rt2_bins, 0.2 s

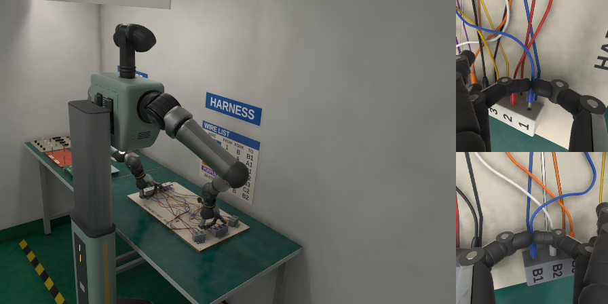R 365 -213 32, 21 16 -97, 98 -2 20, 0, tips 0 -8 129, 23 82 144, 0 7 131, -23 84 143. L 311 210 33, 43 -9 -90, -90 -1 -43, 0, tips 0 9 129, 23 -75 146, 0 -8 131, -23 -74 146. Base. Camera -666 -1316 977, 67 66 -34, 72 -68 9

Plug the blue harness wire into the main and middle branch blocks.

0 128 128 128 128 128 128 255 128 128 128 128 128 128 128 128 128 128 128 128 128 128 128 124 128 128 255 128 128 128 128 127 128 128 128 128 128 127 128 128 128 128
